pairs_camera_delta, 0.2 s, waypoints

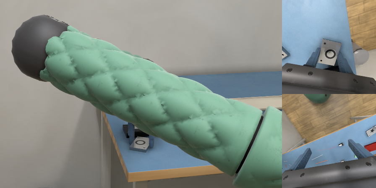R 473 -50 1227, -2 94 35, -100 -1 -4, 110. L 2 139 1379, -2 94 35, -95 -13 28, 50. Camera 629, 3 -94 -35

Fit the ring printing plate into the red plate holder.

R: position x=+0 y=+0 z=+0 rotation rx=+0.1 ry=+0.0 rz=+0.1 | L: position x=+0 y=+0 z=+0 grip=-10
